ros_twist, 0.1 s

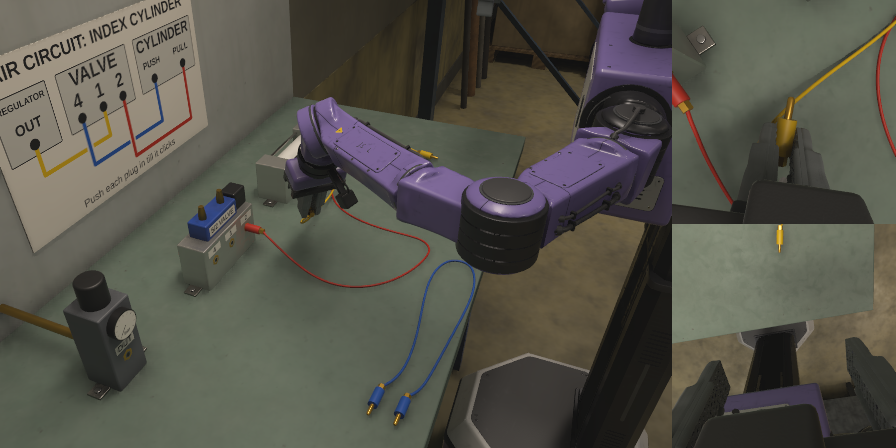R 336 -125 1230, 0 0 -100, 0 -100 0, 94. L 546 281 948, 27 -27 -93, -69 -72 1, 14. Base. Camera 172 1064 1529, 31 -75 -58, -92 -38 0

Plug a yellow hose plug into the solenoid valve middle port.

right_twist: {linear: {x: 0.000, y: 0.000, z: 0.000}, angular: {x: 0.00, y: 0.00, z: 0.00}}
right_gripper: {position: 0.094}
left_twist: {linear: {x: 0.060, y: 0.195, z: -0.049}, angular: {x: 0.01, y: -0.02, z: 1.34}}
left_gripper: {position: 0.000}
cmd_vel: {linear: {x: 0.000, y: 0.000}, angular: {z: 0.00}}
